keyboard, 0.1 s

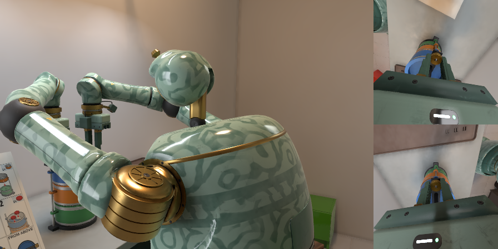R -309 237 1047, 1 100 0, 91 0 -41, 24. L -402 238 926, 0 100 -1, -91 0 41, 24. Base. Camera 462, 0 14 99, 100 -1 0

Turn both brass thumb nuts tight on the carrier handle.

R> e4 x8 L> e4 x8
